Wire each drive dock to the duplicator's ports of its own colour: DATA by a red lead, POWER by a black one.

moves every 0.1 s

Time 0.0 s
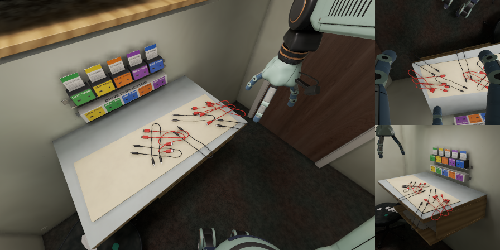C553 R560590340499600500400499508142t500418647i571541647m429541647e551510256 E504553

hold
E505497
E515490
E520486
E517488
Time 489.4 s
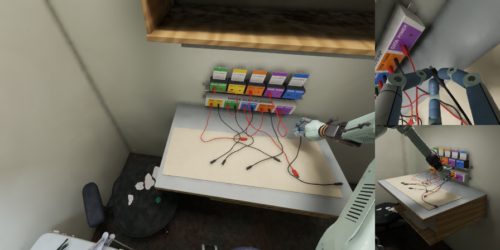C550 R642659378499572569506569428011t500481647i513502644m493497641e600552289 E508550

R494505545504512502500
R497506543503511501500
R500506538502508501500
R502507532502505501500
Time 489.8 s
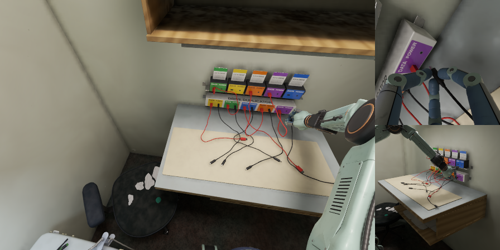C550 R641661396507570571494572430011t500481647i513502644m493497641e597560297 E508550

R504507525
R503504514
hold
hold
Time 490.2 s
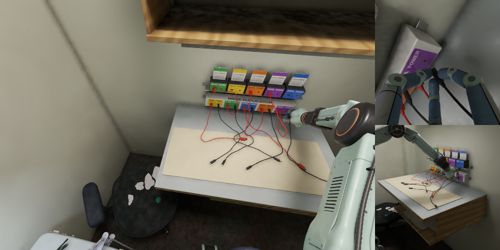C550 R642662401508569572493572431011t500481647i513502644m493497641e597566300 E508550

hold
R501499505499499500500
R502498509498498501500
R502499509
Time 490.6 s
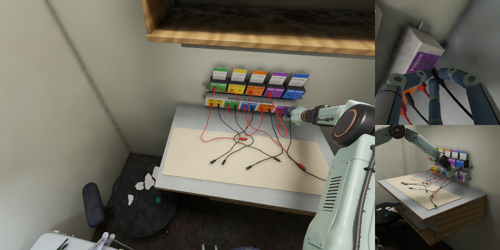C550 R642662404506570571494571430011t500481647i513502644m493497641e597568301 E508550

R501500506
R500500504
R500499503
R500500503
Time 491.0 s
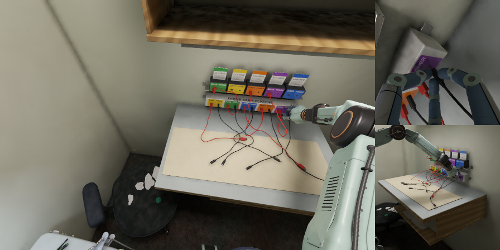C550 R642662405506570571494571430011t500481647i513502644m493497641e597570302 E508550

R501501503
R501500503
R501500503
R501500504
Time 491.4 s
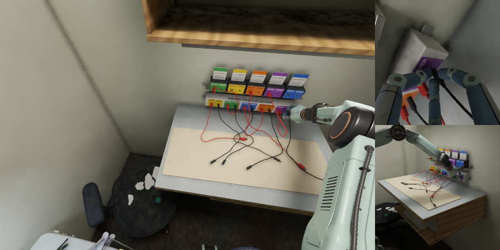C550 R643662407506571571494571430011t500481647i513502644m493497641e598571302 E508550

R501500504
R501500505
R502500505
hold
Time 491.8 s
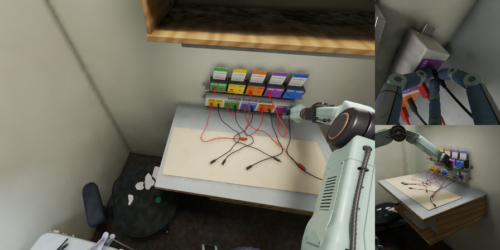C550 R643662408506571571494571430011t500481647i513502644m492498641e598572303 E508550

R501500504
hold
hold
R500501504504499499500
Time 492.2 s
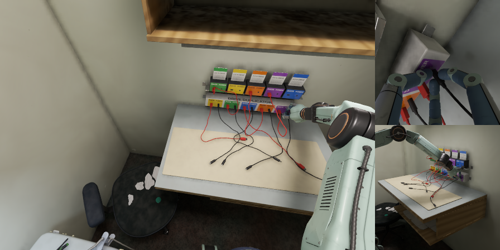C550 R643662408506570571494571430010t500482646i513503644m492498642e598572303 E508550

R499502504506499499500
R500500505499500500500
R501498507491500501500
R501499507497500500500t500498501
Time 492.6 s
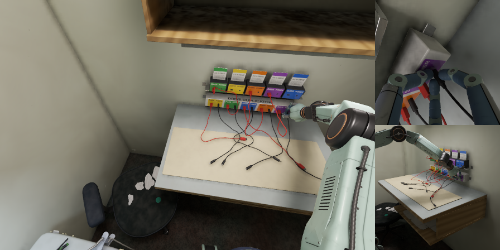C550 R643662409505572569495569428009t500484645i512504644m492499642e598573303 E508550

R500502506508501499500t500496501
R501502506505501500500t500493502
R501499508494500501500t500490503
R501498509t500488504
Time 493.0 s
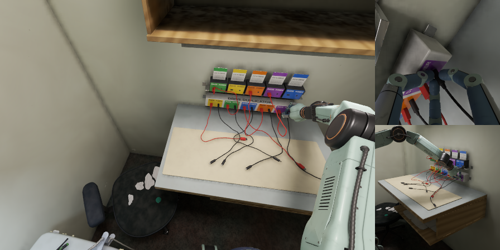C550 R643661409505572569494569428008t500485644i513504644m492499642e598573304 E508550

R502500508502500499500t500484505
R502501508
R502501508501501499500
R502500508
